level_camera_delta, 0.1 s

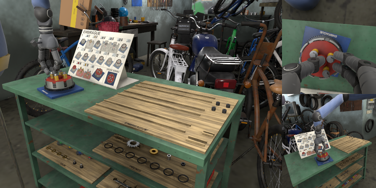R -436 295 1053, 0 100 1, -83 0 55, 18, tips 0 -21 177, 15 20 178, -15 20 178. Base. Camera 403, 0 37 93, 100 0 0

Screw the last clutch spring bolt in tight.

R500502501500476500500t500500500i500500500m500501500 B500500500
